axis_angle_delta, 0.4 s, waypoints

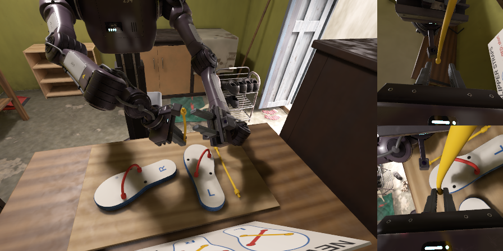R 596 132 102, -4 61 -79, 88 -35 -32, 13. L 663 153 226, 20 -80 56, 86 -13 -49, 36. Camera 1031 9 511, -75 25 -61, 29 96 3

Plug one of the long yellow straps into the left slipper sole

right position: -0.2 -0.1 0.1; gripper: 0.0
left position: -0.1 -0.1 0.1
